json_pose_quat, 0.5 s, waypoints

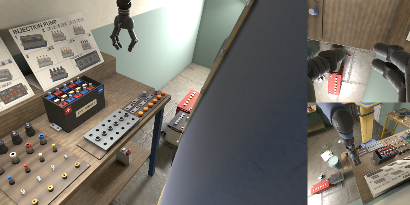R 741 -699 1065, -1 -1 -100, 100 2 -1, 47, tips 0 -36 176, 15 34 178, -15 34 178. Base. Camera 133 285 1565, 29 -74 -61, -90 -43 9
{"arm": {"position": [0.741, -0.699, 1.065], "rotation": [0.001, -0.700, -0.714, 0.006], "gripper": 0.047, "thumb": [0.000, -0.036, 0.176], "index": [0.015, 0.034, 0.178], "middle": [-0.015, 0.034, 0.178]}, "base": [0.000, 0.000, 0.000]}

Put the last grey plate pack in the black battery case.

{"arm": {"position": [0.740, -0.701, 1.064], "gripper": 0.048, "middle": [-0.015, 0.035, 0.178]}, "base": [-0.002, -0.034, 0.001]}
